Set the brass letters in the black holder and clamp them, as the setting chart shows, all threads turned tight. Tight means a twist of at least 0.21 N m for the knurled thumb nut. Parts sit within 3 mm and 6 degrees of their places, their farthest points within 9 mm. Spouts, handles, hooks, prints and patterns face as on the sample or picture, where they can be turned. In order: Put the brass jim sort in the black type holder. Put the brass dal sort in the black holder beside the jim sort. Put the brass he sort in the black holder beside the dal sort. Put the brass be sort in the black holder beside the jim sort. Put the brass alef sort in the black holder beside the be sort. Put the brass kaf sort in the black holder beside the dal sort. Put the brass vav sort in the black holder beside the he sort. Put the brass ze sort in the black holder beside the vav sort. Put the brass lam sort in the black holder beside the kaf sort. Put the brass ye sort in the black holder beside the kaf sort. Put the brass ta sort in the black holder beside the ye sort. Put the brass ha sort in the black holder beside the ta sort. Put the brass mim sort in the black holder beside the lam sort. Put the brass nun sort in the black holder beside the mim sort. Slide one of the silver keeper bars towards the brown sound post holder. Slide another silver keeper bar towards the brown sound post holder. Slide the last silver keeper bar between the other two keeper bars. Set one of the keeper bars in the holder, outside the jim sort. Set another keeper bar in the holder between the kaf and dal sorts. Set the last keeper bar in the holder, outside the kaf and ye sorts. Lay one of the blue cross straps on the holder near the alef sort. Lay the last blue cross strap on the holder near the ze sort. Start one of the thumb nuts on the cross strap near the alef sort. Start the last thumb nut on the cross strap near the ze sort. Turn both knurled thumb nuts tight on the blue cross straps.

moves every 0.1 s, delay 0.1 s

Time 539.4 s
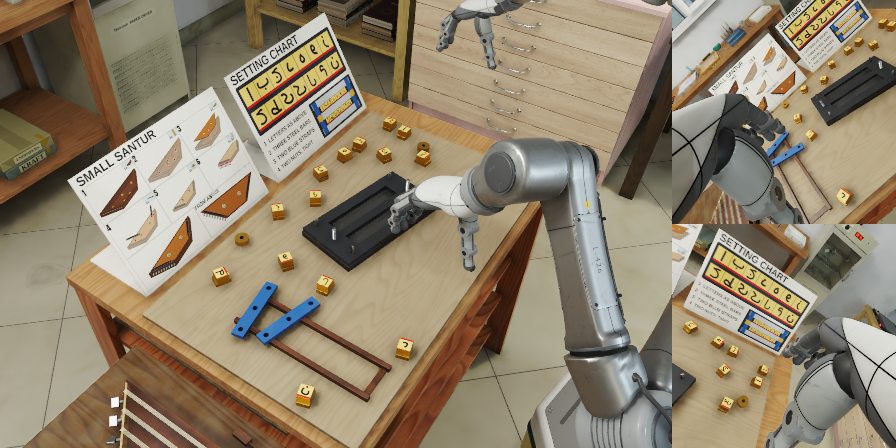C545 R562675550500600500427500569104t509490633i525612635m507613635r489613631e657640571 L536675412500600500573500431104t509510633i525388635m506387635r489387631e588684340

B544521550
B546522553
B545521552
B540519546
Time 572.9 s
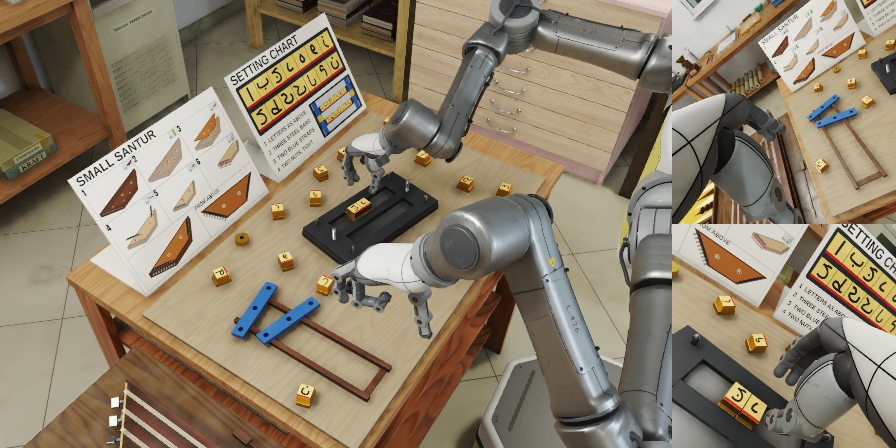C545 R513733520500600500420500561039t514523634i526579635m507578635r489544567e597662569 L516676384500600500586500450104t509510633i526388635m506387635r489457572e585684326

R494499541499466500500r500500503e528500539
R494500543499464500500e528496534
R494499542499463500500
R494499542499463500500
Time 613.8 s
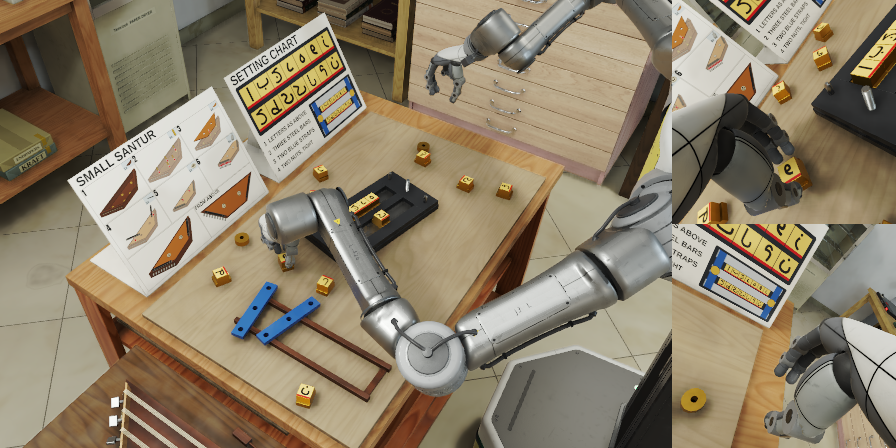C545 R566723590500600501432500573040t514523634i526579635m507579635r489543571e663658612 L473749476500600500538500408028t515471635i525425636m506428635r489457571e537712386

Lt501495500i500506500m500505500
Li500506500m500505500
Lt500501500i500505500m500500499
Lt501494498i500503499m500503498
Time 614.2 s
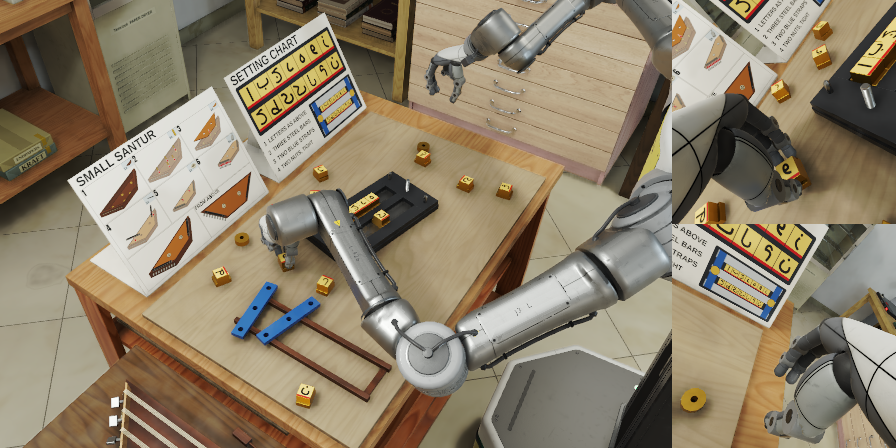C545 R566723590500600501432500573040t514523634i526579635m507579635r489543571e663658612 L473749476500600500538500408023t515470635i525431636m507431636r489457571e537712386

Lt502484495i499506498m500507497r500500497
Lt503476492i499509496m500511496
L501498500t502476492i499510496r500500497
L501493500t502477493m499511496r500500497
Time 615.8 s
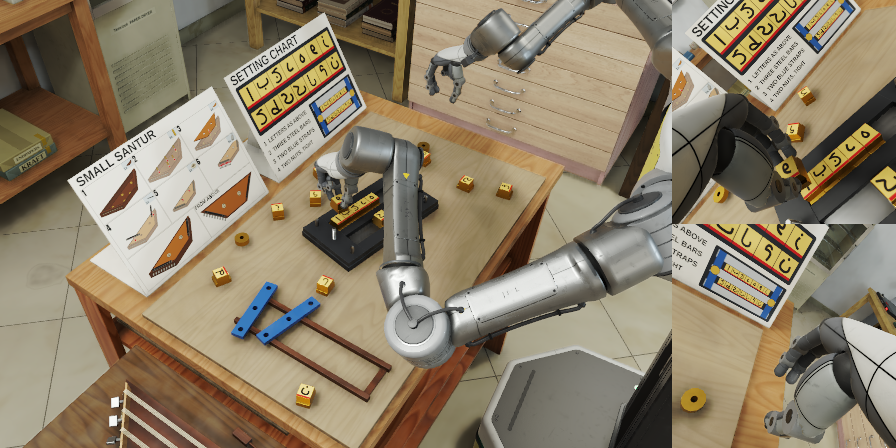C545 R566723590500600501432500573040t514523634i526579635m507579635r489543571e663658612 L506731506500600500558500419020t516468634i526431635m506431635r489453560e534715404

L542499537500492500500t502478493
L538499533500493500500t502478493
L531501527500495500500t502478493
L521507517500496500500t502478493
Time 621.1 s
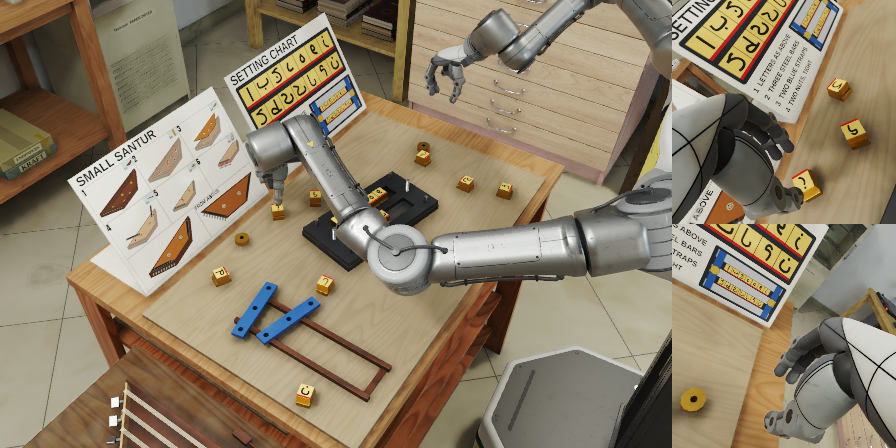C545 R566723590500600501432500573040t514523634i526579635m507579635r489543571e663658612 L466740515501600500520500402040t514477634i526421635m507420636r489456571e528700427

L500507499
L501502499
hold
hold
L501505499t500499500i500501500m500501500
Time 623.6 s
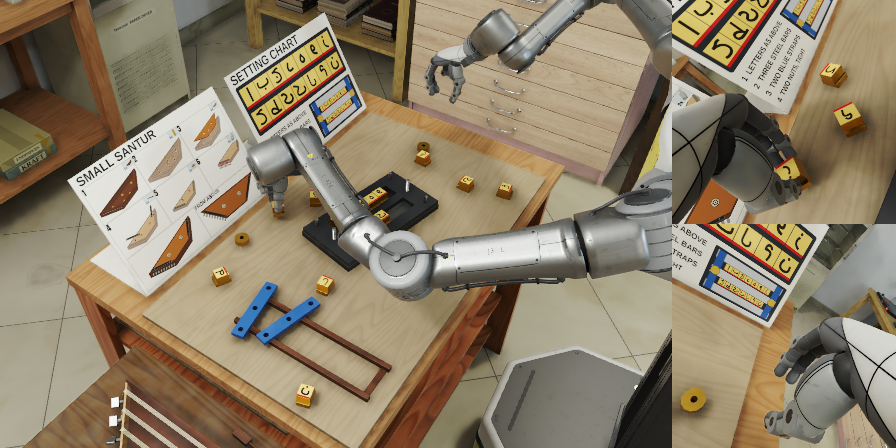C545 R566723590500600500432500573040t514523634i526579635m507579635r489543571e663658612 L466742515499600500517500401020t515469634i525432635m506433635r489456565e528700427

L522470503500524499500t502477493r500499497
L528481505500532499500t502477493
L532492506500537500500t501478493r500499498
L534498506500539500500t501478493
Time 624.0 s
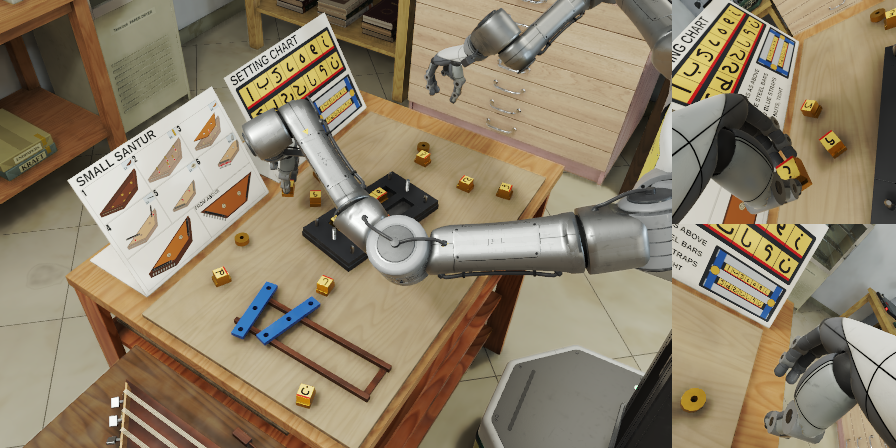C545 R567723590500600501432500573040t514523634i526579635m507579635r489543571e663658612 L476732517499600500478500402020t515469634i526432635m506433635r489455562e527694431

L535498506500539499500t501478493r500498499
L535498506499539499500t501478493
L535498506499539500500t501478493
L536499506500540499500t501478493e508485537
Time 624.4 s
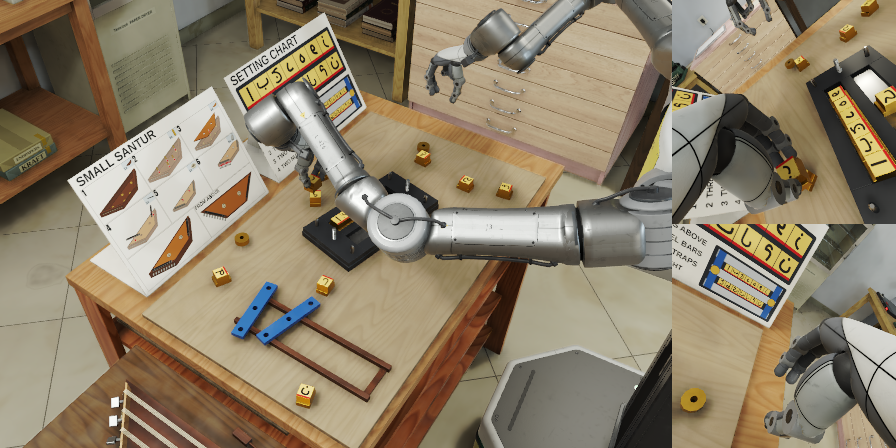C545 R566723590500600501432500573040t514523634i526579635m507579635r489543571e663658612 L490731519499600500428499430020t515469634i526432635m506433635r489453560e529690443

L536499506500540499500t501478493e509485536
L535498506499539500500t501478493e509481534
L535499506499539500500t501478493e508474532
L535499506499539500500t501478493e509472529
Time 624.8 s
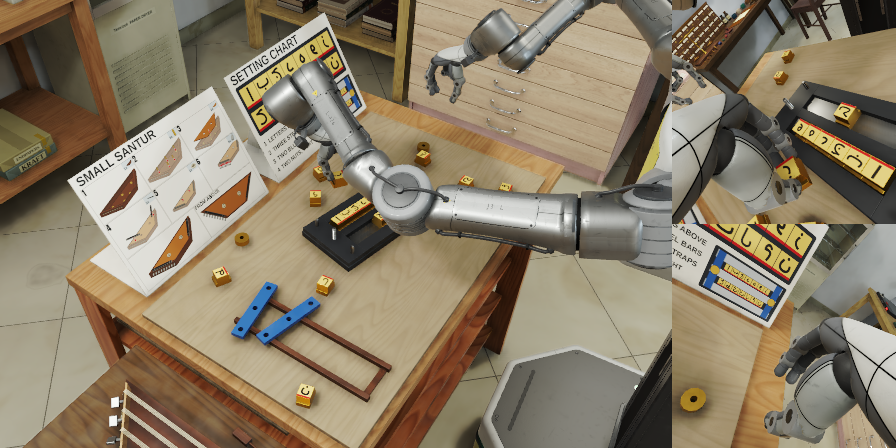C545 R566723590500600500432500573040t514523634i526579635m507579635r489543571e663658612 L505731523499600501402499482020t515469634i526432635m506433635r489453560e531683454

L535498505500539500500t501478493e509473527
L535498505500539499500t501478493e511474529
L534499505499539499500t501478493e513472529
Re498501500 L531499504499536500500t501478493e514473526
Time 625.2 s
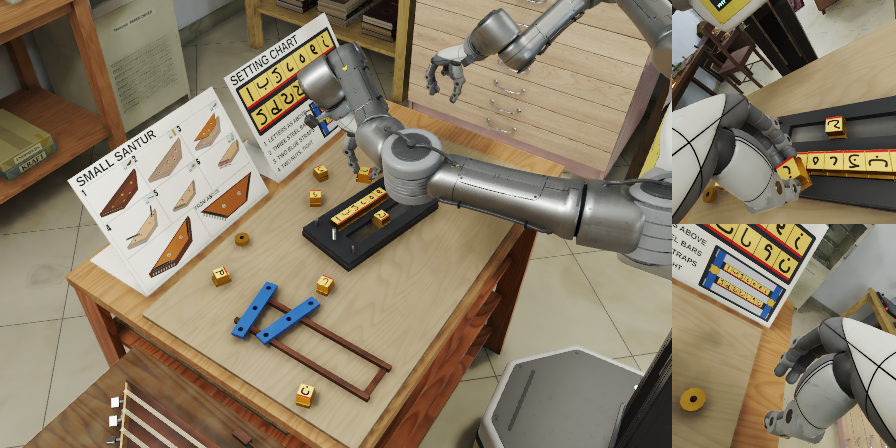C545 R567724590500600500432500573040t514523634i526579635m507579635r489543571e663658612 L519732526500600501408500539020t515469634i526432635m506433635r489453560e535671463

L527500503500531500500t501478493e512476522
L519507501500521500500t501478493e510487518
L511512500500512500500t501478493e507500514
L505512499t501478493e505506510
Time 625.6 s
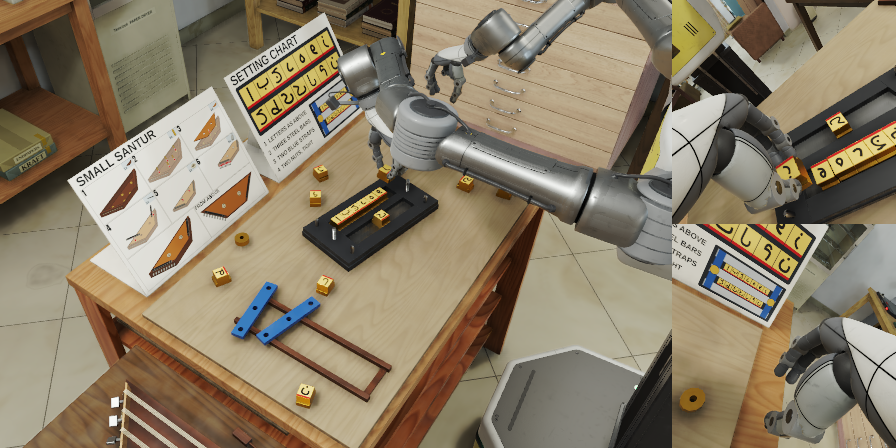C545 R567723590500600500432500573040t514523634i526579635m507579635r489543571e663658612 L529734527500600500430500572020t515469634i526432635m506433635r489453560e538664468

L502509499500501500500t500478493
L501503498t500478493
L501500498500500500500t500478493
Lt500478493
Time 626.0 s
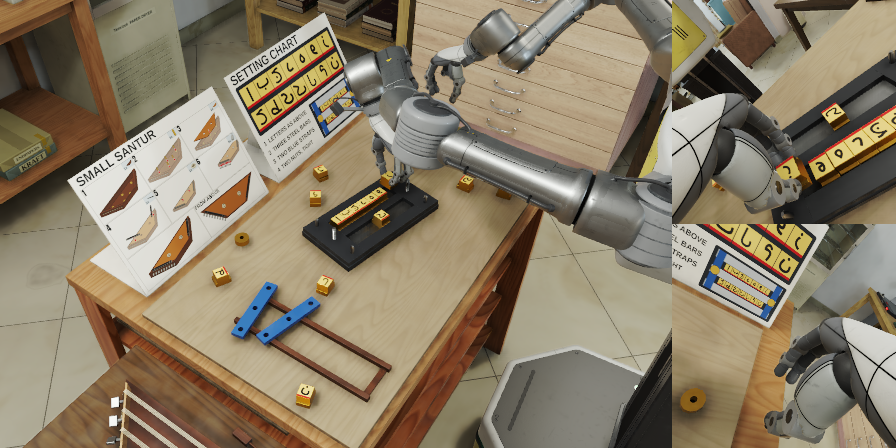C545 R566723590500600500432500573040t514523634i526579635m507579635r489543571e663658612 L530737527500600500432500573020t515469634i526432635m506433635r489453560e539665469

Lt500478493
Lt500478493
Lt500478493
Lt500478493
L500498497t500478493
Lt500478493
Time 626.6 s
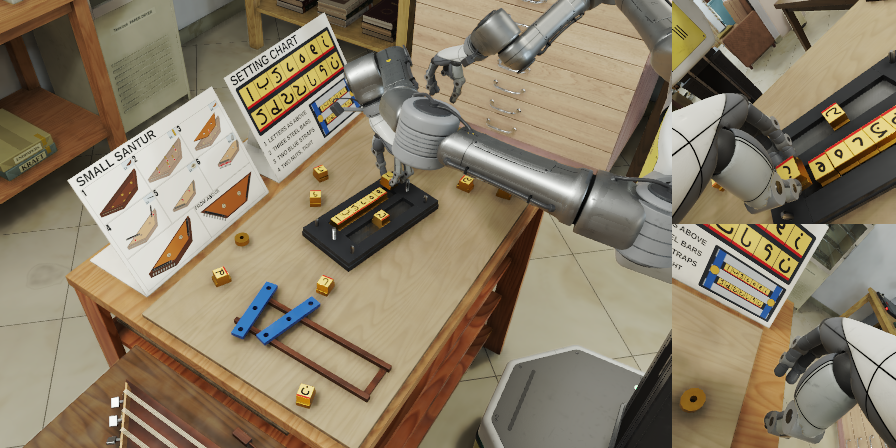C545 R567723590500600500432500573040t514523634i526579635m507579635r489543571e663658612 L529738527500600500432500573020t515469634i526432635m506433635r489453560e539666469

Lt500478493
Lt500478493
Lt500478493
L501500498500501500500t500478493
L501501498500503500500t500478493
L500503498500503500500t500478493
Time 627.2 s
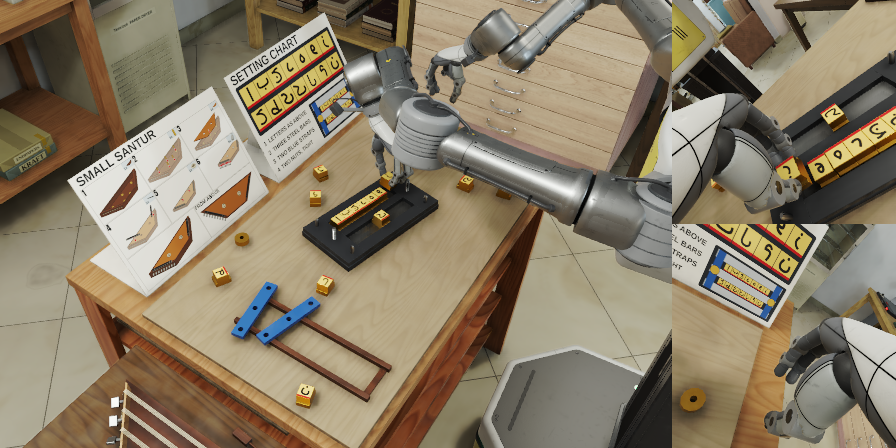C545 R567723590500600500432500573040t514523634i526579635m507579635r489543571e663658612 L529738527500600500433500574020t515469634i526432635m506433635r489453560e539666469

L500504498t500478493
L501504498t500478493
L501504498t500478493
L500504498t499478493
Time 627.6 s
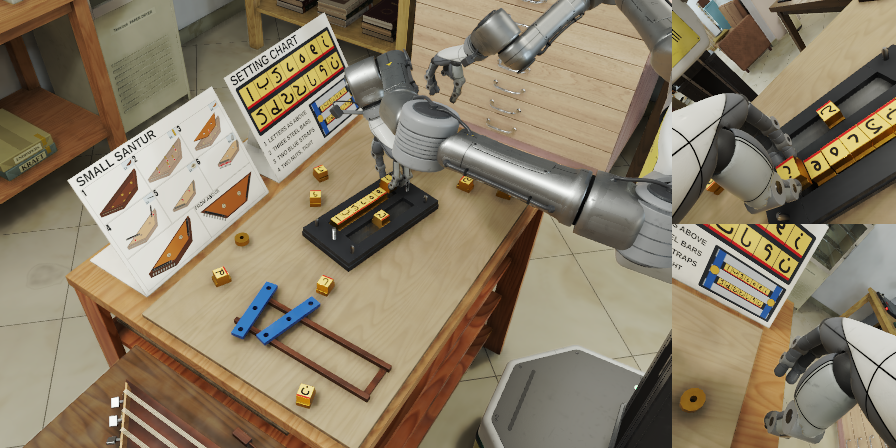C545 R567723590500600500432500573040t514523634i526579635m507579635r489543571e663658612 L529740527500600500434500575020t515469634i526432635m506433635r489453560e539668469

L500504498t499478493
L500504498t499478493
L500504498t499478493m500511496
L501504498t499478493
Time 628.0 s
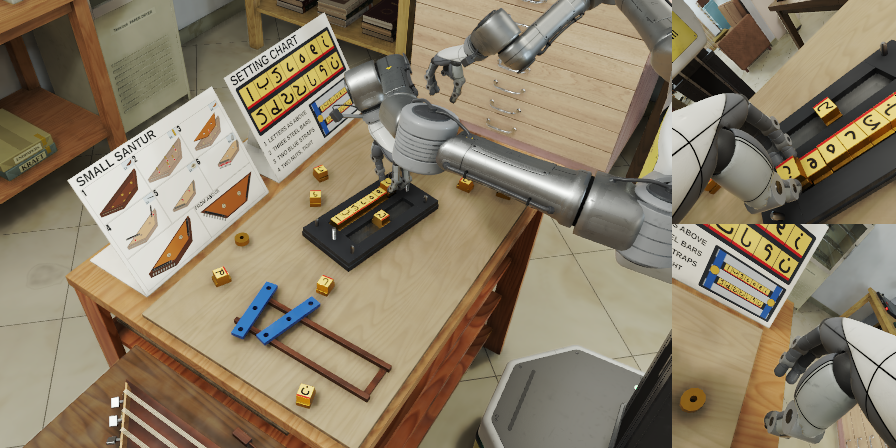C545 R567723590500600500432500573040t514523634i526579635m507579635r489543571e663658612 L529743527500600500434500575020t515469634i526432635m506433635r489453560e539669469

L501504498t499478493
L501503499t499478493
L501503499t499478493
L501502498t499478493
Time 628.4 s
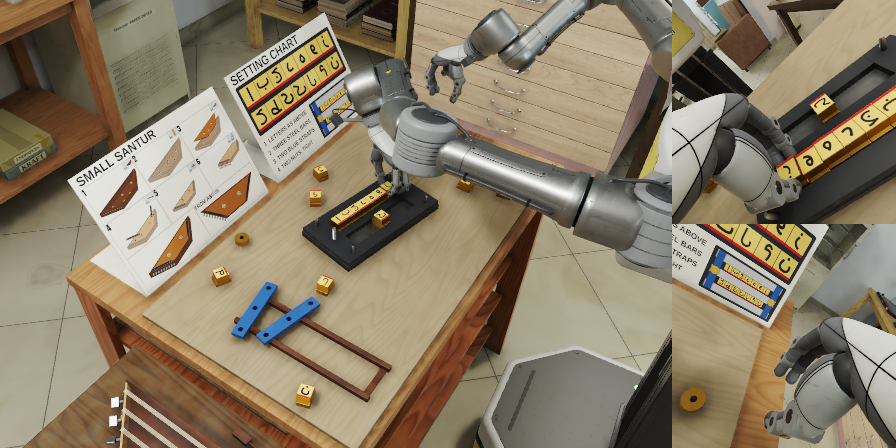C545 R567723590500600500432500573040t514523634i526579635m507579635r489543571e663658612 L529745527500600500434500575020t515469634i526432635m507433636r489453560e539671470

L501501498t499478493
Lt499478493
Lt499478493
Lt499478493
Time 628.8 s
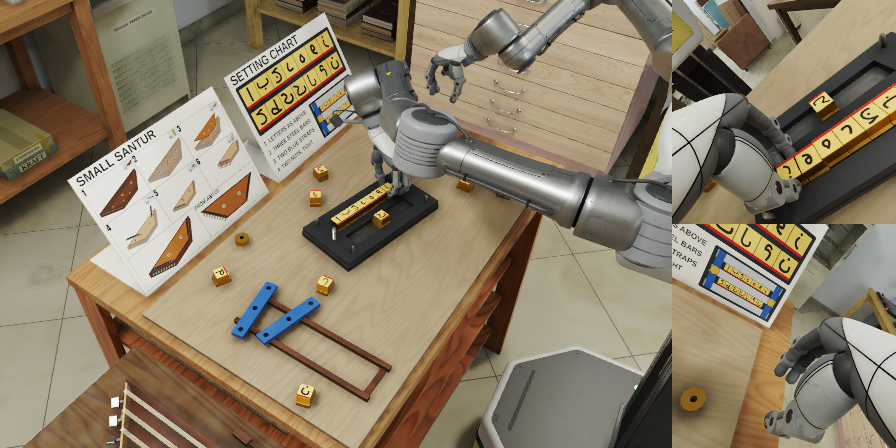C545 R567723590500600500432500573040t514523634i526579635m507579635r489543571e663658612 L529745527500600500434500575021t515469634i526432635m507433636r489453560e539671470

Lt499487497i499506499m499506498
Lt500499500i500501500m500501500
L500498498t500501500i500499500m500499500
L500498499
L501495499t500500499i500499500m500499500
L501489498i500499500m500499500
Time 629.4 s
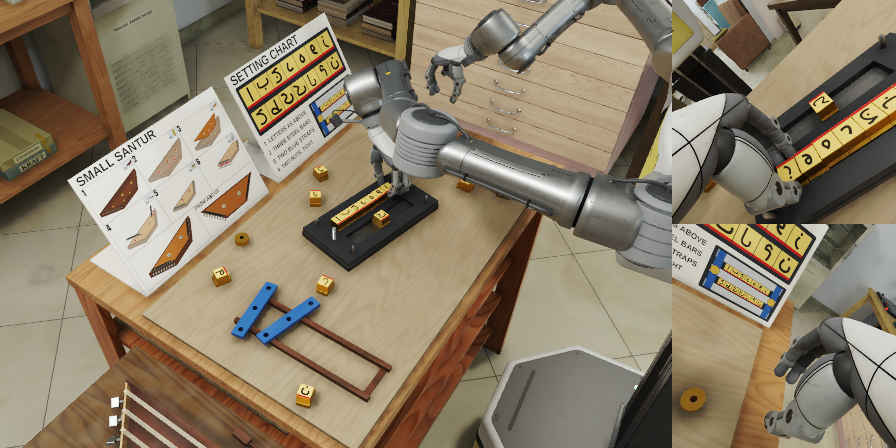C545 R566724590500600500432500573040t514523634i526579635m507579635r489543571e663658612 L529744527500600500434500575025t515471634i526431636m507431636r489453560e539671470

L501487498t500502500i500497500m500497500
L501492498m500496499r500501502e500504502
Lt500501501i500497500r500502506e500512500
L500495498500499500500t500501500i500497500m500497500r500503507e499511499
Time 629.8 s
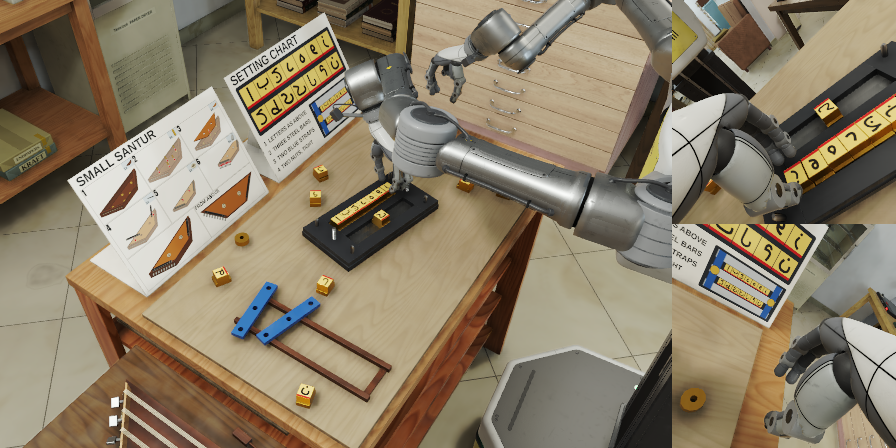C545 R567723590500600500432500573040t514523634i526579635m507579635r489543571e663658612 L529741527500600500434500575029t515473634i526428636m507427635r489454563e538671468

L500483497500496500500t499504500i500494500m500494500r500502507e498501497
L498475494500491500500t499505500i500494500m500494500r500501505e497491492
L496480489500481500500e492491485
L494490485500472500500r500500502e488495476
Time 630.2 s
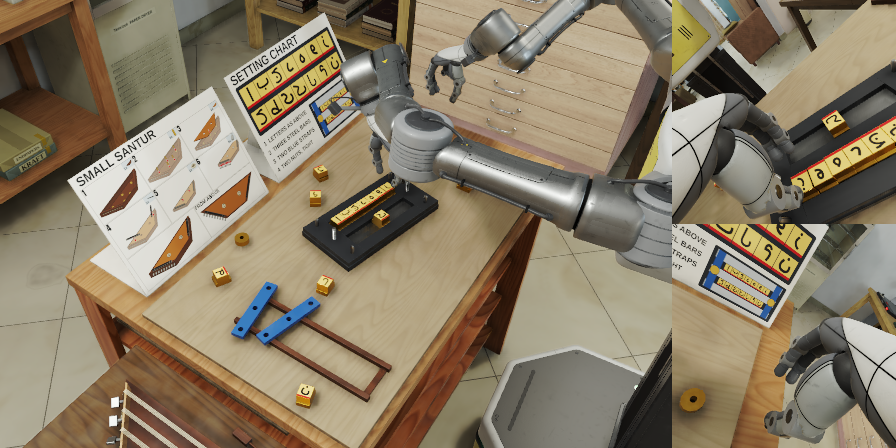C545 R567723590500600500432500573040t514523634i526579635m507579635r489543571e663658612 L528733524499600500420500560040t514477634i526421636m507421635r489456570e535668463

L492497482501465499500e483499468
L491500480501462499500e483500458
L490500480500460500500e484499456
L491499480500460500500e486498453
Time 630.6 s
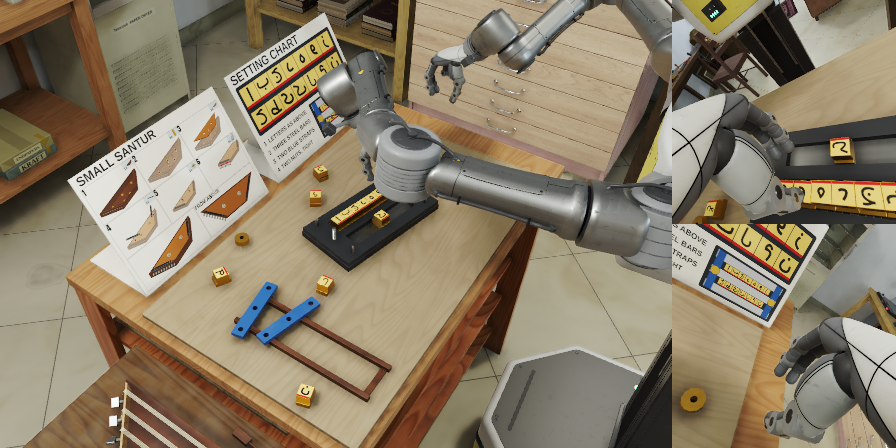C545 R566723590500600500432500573040t514523634i526579635m507579635r489543571e663658612 L524733516499600499400499507041t514478634i526421636m507421635r489456571e528667445

L491499480501460499500e489495449
L491499480501460499500e492494448
L490499480501460500500e495492449
L490500479501459500500e499490447
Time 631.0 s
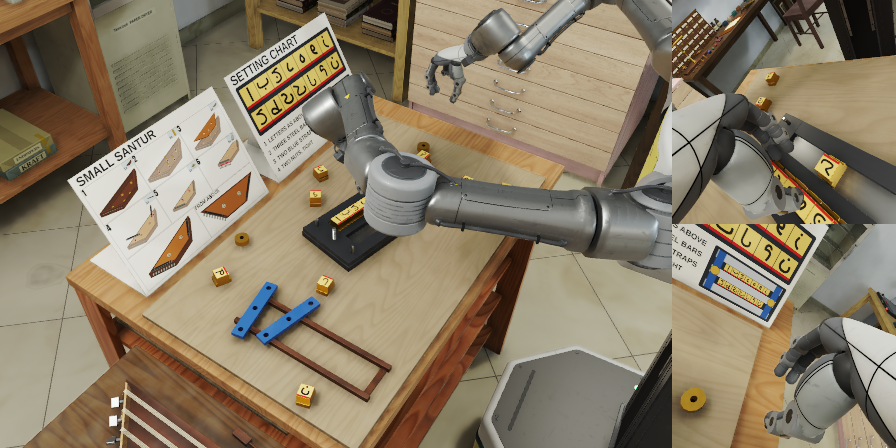C545 R567723590500600500432500573040t514523634i526579635m507579635r489543571e664658612 L520733509499600499410499457041t514478634i526421636m507421635r489456571e524663423

L491500480501459500500e502487451
L491500480501460500500e505484456
L491499480501460500500e508479460
L491499480501460500500e510474468
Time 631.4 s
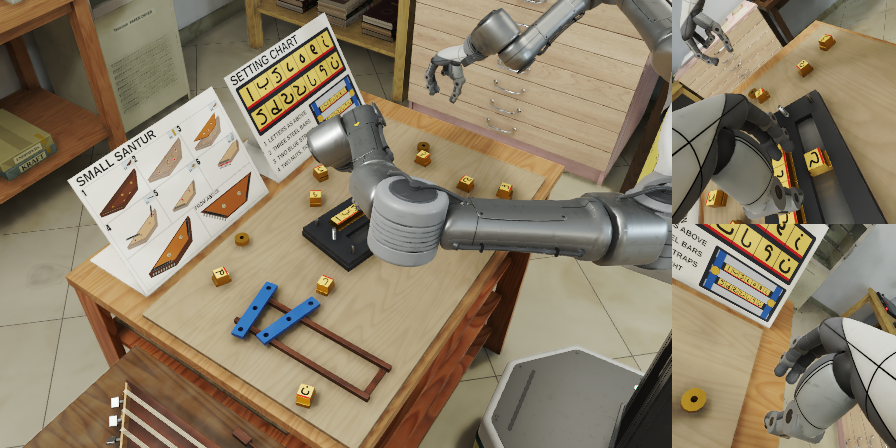C545 R566723590500600500432500573040t514523634i526579635m507579635r489543571e663658612 L516733501500600499451499413041t514478634i526421636m507421635r489456571e526655402

L491499481501461501500
L491500482501462501500
L493499484501466500500
L495499485501470500500e505503481
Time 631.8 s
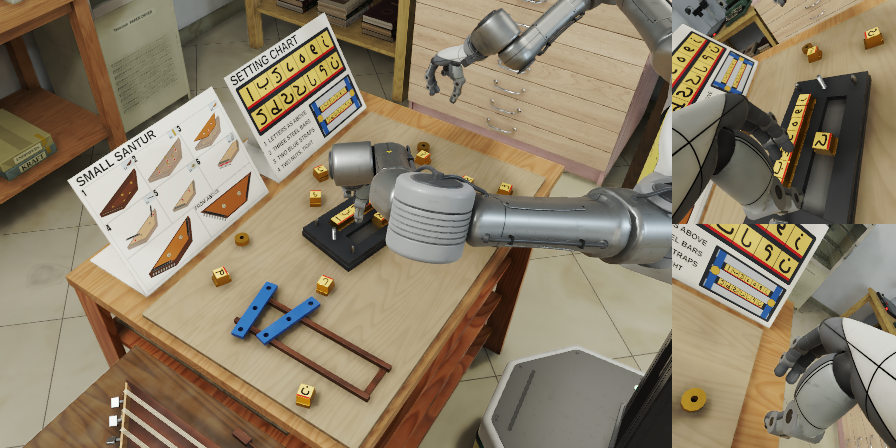C545 R567723590500600500432500573040t514523634i526579635m507579635r489543571e663658612 L511733494500600499504499400041t514478634i526421636m507421635r489456571e531642393

L495500484500469500500e502523471
L493501482500464500500
L491500482501461501500
L491499482501460501500
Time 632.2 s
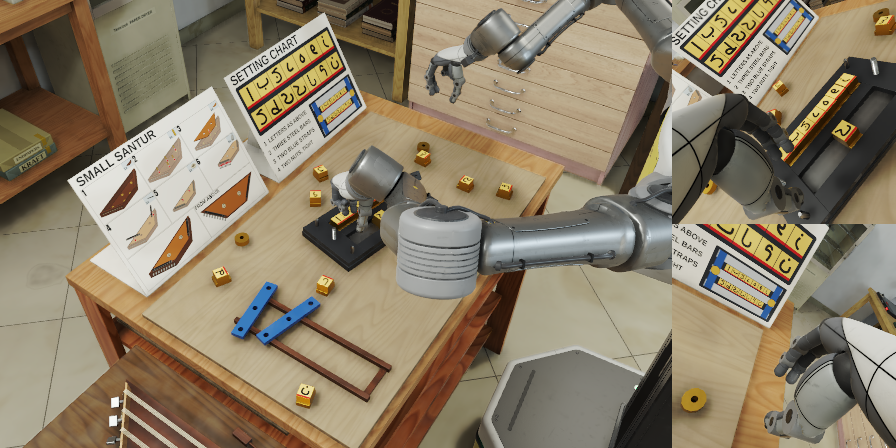C545 R566723590500600501432500573040t514523634i526579635m507579635r489543571e663658612 L507733486500600500559499419041t514478634i526421636m507421635r489456571e532651382

L491499481500459501500
L492500481500459500500e496507508
L492501482500460500500e495501513
L491500482499460500500
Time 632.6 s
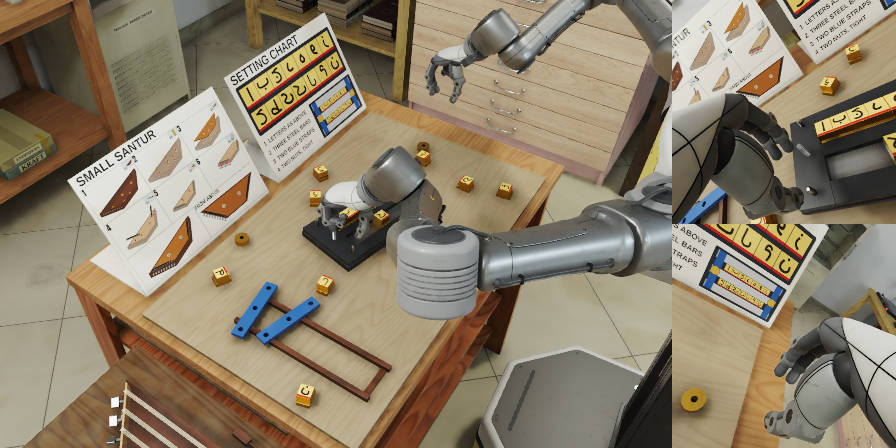C545 R566723590500600501432500573040t514523634i526579635m507579635r489543571e663659612 L504733479500600501592500461041t514478634i526421636m507421635r489456571e532655382

L491500481499460500500
L492500481499460500500
L492500481498460500500e492499524
L492500481498460500500e492499525
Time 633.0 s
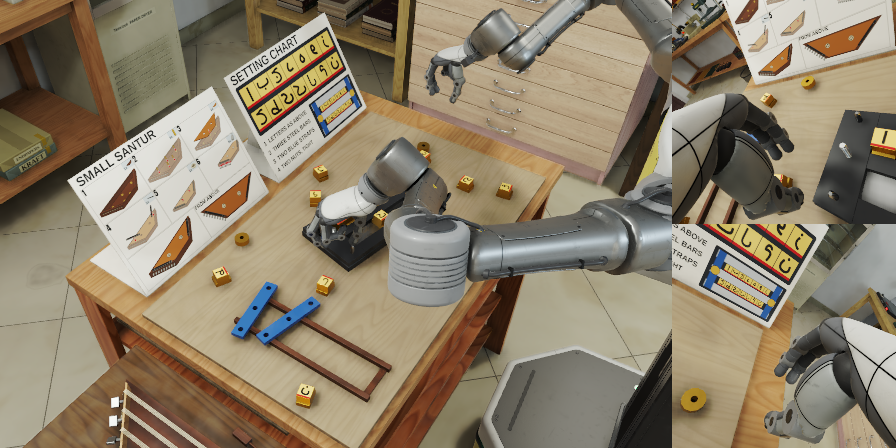C545 R566723590500600501432500573040t514523634i526579635m507579635r489543571e663659612 L499733471500600501598500519041t514478634i526421636m507421635r489456571e529655389

L492500482498460499500e493496526
L492500481499460499500e495495525
L492500482499462500500e496498521
L493503484499465499500
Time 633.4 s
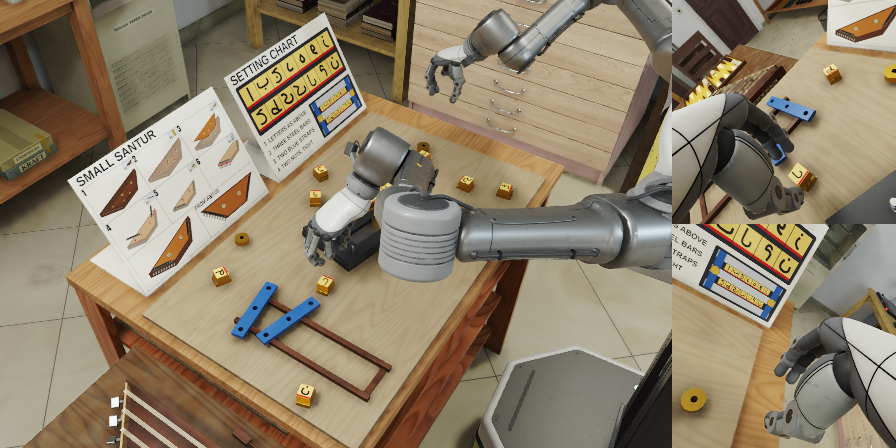C545 R566724590500600500432500573040t514523634i526579635m507579635r489543571e663659612 L495734463499600501571499571041t514478634i526421636m507421635r489456571e527654397

L495508487499472499500
L498515492499483499500
L499516495499491500500
L500513497
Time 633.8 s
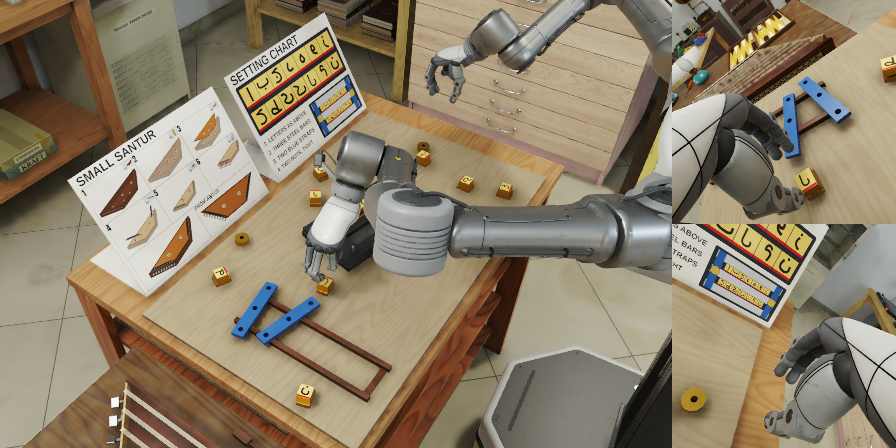C545 R566723590500600501432500573040t514523634i526579635m507579635r489543571e663659612 L493740459500600500547500588041t514478634i526421636m507421635r489456571e526657401

L501507499
L502503500
hold
hold
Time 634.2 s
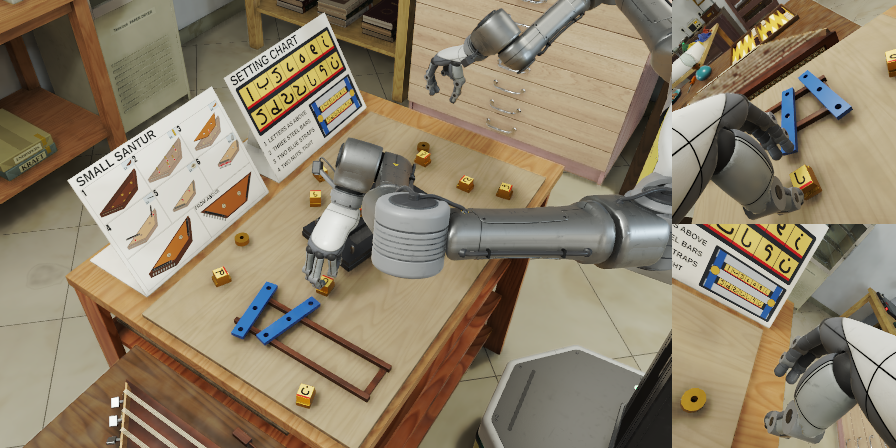C545 R566723590500600501432500573040t514523634i526579635m507579635r489543571e663659612 L493741459500600500547500588041t514478634i526421636m507421635r489456571e526659402

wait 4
L501499500
hold
hold
hold
L500504499t501497500i500503500m500503500
L500510499t501493499i499503499
L501514499t500498500i500502500m500501500
L501514500t500498500i500503500m500503500
